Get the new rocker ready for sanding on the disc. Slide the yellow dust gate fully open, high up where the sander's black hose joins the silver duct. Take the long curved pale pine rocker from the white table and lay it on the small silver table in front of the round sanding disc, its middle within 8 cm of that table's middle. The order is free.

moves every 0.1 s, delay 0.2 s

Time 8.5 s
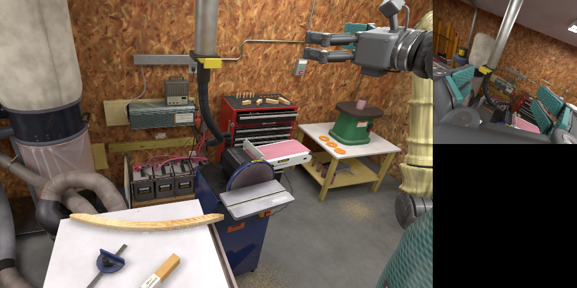C531 R561515400446507584583488554112e657515453

hold
R494502502498500499500
R485506507494501498500
R473510513490502497500e480506507
R463513518486502496500e471509510
R456516521484503495500e466511511
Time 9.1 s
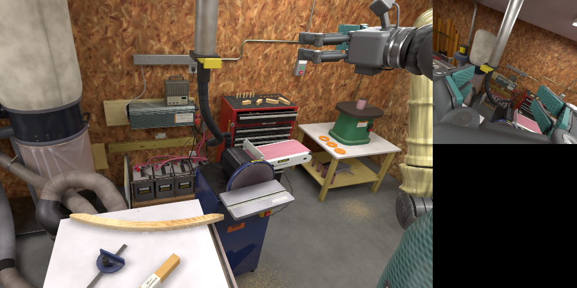C531 R555517403448515584584490554112e652516454

R454517523483504495500e465513509
R453517523482505496500e464514508
R454518523482505497500e473509501
R455518524483507497500e477505495
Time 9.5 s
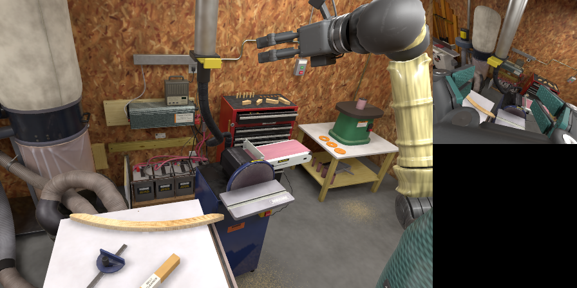C531 R535524412455540580586497550112e637521457

R458517525485509496500e474506492
R460518528487511495500e476503488
R461521532488512495500e476504488
R469519533491509496500e485502490
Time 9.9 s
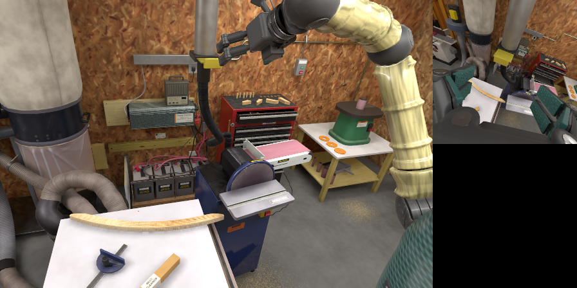C531 R516533423469561573592501538112e626524453

R479517534495505498500e493503500
R489514533e498506511
R493514532e500508517
R493513528e500508516
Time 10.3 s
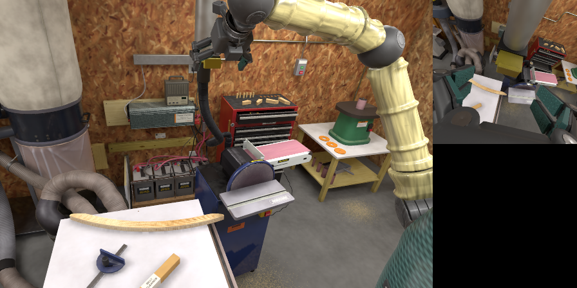C531 R505540438479568570596500529112e621526453

R494510521500500500500e500506512
R496506511
R499501503
hold
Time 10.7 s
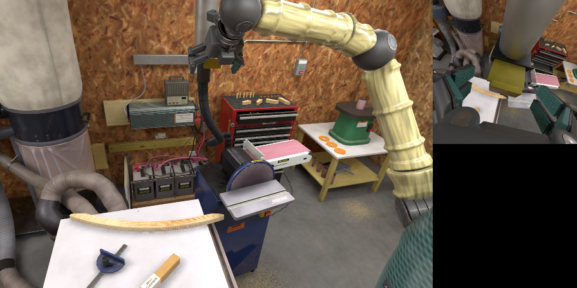C531 R502545448479569570596500529112e621528458

hold
R500500499500500500460
R498500499500500500460
R497499498500500500460
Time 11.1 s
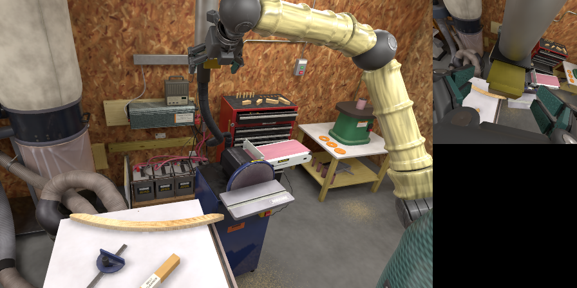C531 R502545447479568570596500529102e621528458

R498499498500500500460
R500500499500500500460
R498500499500500500460
R499500498500500500490
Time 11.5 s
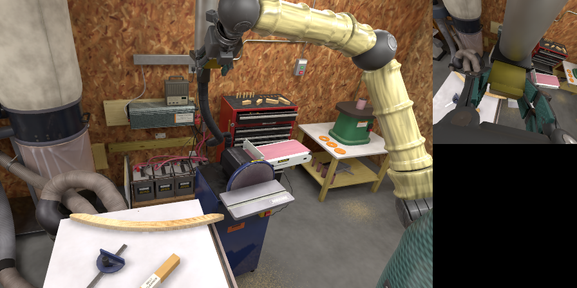C531 R502545447479568570596500528063e620528458

R500500492500500500490
R502500485500500500490
R505500476
R507500468e500496492
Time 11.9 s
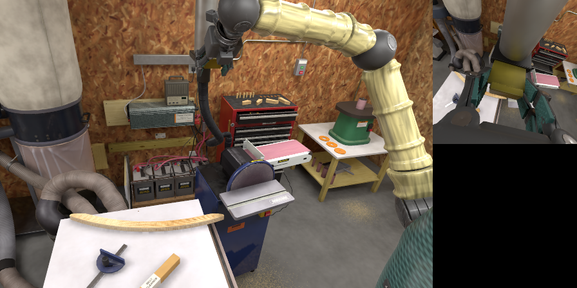C531 R502545447479568570596500528063e621528457

R508500466e499497492
R507500469e499496491
R505500474e500496491
R504500478
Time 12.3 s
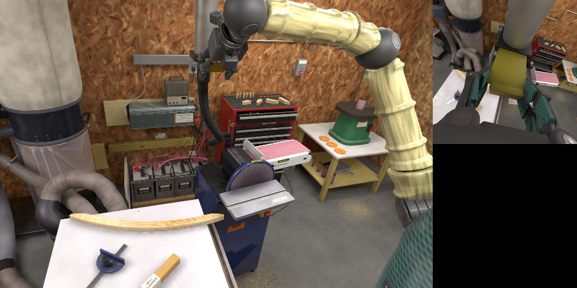C531 R505545436479568570596500528063e621526453

R503500483
hold
hold
R501500491500500500526
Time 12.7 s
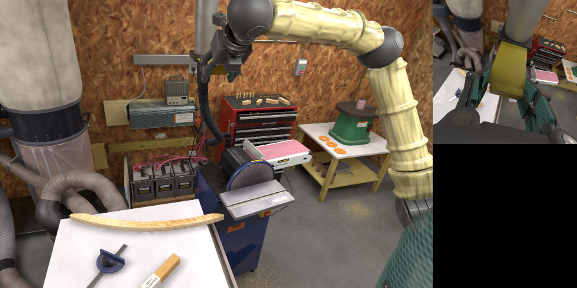C531 R506545433479568570596500528063e621525452

hold
hold
hold
R500501501
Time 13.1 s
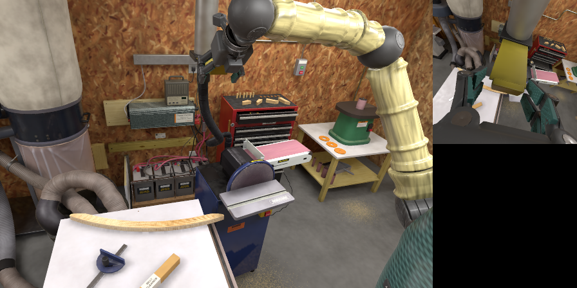C531 R506545430479568570596500529089e621525451

R503501494
R506501482
R507504468500499500500e499497490
R505510463499498500500e495499491
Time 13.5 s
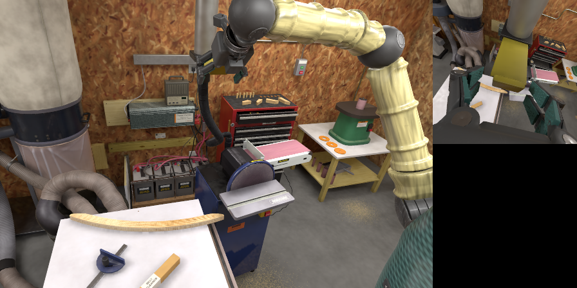C531 R507545427479568570596500528089e621524449

R497526468495495498500e490504499
R487541475491491497500e485511509
R481550482489488496500e482518518
R478551485489486495500e481521522
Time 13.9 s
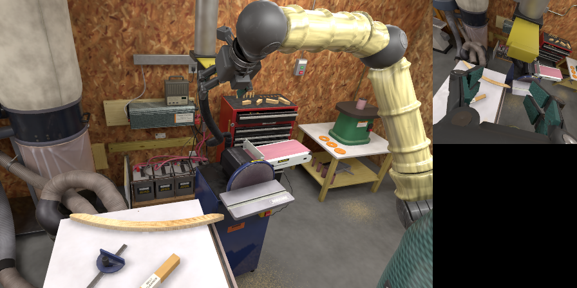C531 R507555413476573564593500536089e617526448

R478551488489484495500e480523525
R479551489490483496500e481526527
R480552493490483496500e481528527
R480551495491483495500e482529526
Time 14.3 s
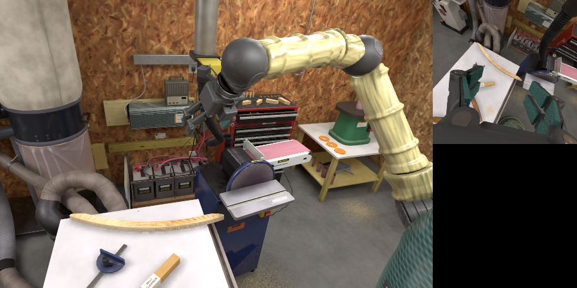C531 R498577407469583547583500556089e608535457

R480550496492482495500e482530526
R482550496493482496500e483531525
R483550498494481496500e485532525
R484550500494481496500e485533524
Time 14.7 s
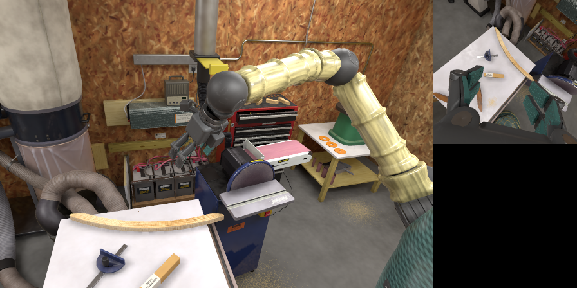C531 R488602405466590527564501577089e600547467

R485550502495481497500e487533523
R486550502496481498500e488533522
R487550503497481499500e490534522
R489550505497481499500e491535522
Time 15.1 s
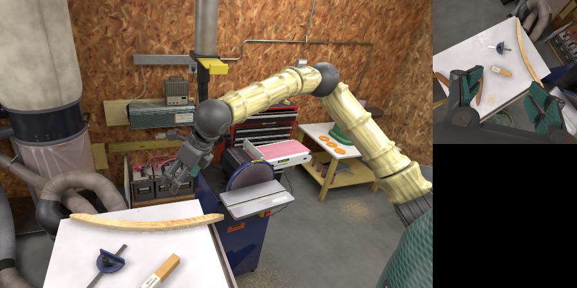C531 R483621405465593513543503590089e594561476

R490551507498480500500e493536522
R490552509498480501500e495536522
R490552512498481502500e497537522
R491552514498482503500e499537522
